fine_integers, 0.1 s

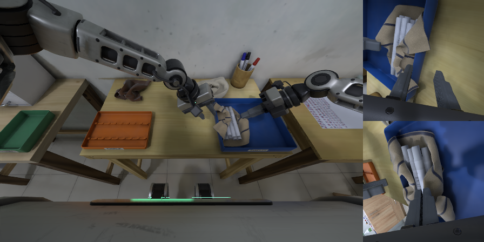R 387 -246 65, 0 69 -72, 0 -72 -69, 2. L 389 -100 74, 0 -57 -82, 0 82 -57, 36. Base. Head 0 56. Camera 111 0 441, 56 0 -83, 0 -100 0
38670,-24587,6467,-23739,54,-39,153,38910,-9963,7397,13,29957,-9401,3593,0,0,0,-13,9798

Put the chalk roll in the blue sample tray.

38682,-24592,6494,-23735,59,-39,307,37410,-10139,6899,11,29279,-11341,3593,0,2,1,-33,9777
